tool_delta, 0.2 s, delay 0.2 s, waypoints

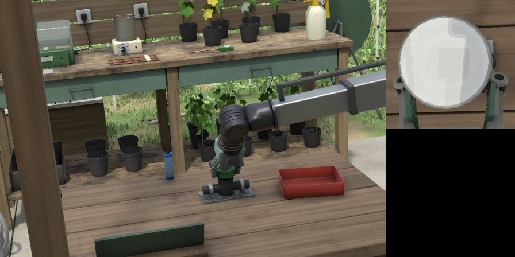R 43 693 1704, -12 81 58, 98 0 20, 57. Base. Camera 770, -2 31 95, 100 7 0

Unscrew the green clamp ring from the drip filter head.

R500501500540500444490 B500500500
